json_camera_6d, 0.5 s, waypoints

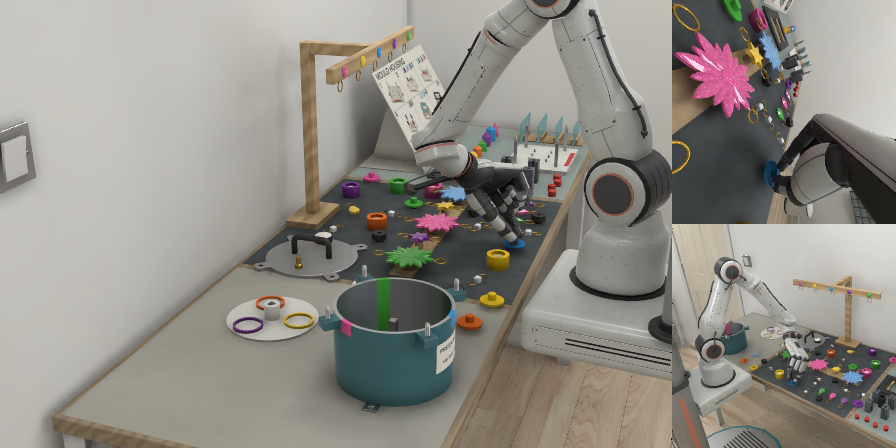R 381 18 1935, 53 84 10, 46 -39 80, 0, tips 21 50 177, 22 81 179, 9 62 98, -14 58 87, -30 57 78. Base. Camera 790, -3 -93 -37
{"arm": {"position": [0.381, 0.018, 1.935], "rotation": [-0.709, 0.380, 0.594, 0.462, -0.386, 0.798], "gripper": 0.000, "thumb": [0.021, 0.050, 0.177], "index": [0.022, 0.081, 0.179], "middle": [0.009, 0.062, 0.098], "ring": [-0.014, 0.058, 0.087], "little": [-0.030, 0.057, 0.078]}, "base": [0.000, 0.000, 0.000]}

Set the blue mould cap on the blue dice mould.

{"arm": {"position": [0.347, -0.020, 1.853], "rotation": [-0.715, 0.383, 0.585, 0.454, -0.382, 0.805], "gripper": 0.000, "thumb": [0.021, 0.052, 0.176], "index": [0.022, 0.079, 0.178], "middle": [0.009, 0.062, 0.101], "ring": [-0.014, 0.058, 0.091], "little": [-0.030, 0.056, 0.081]}, "base": [0.000, 0.000, 0.000]}
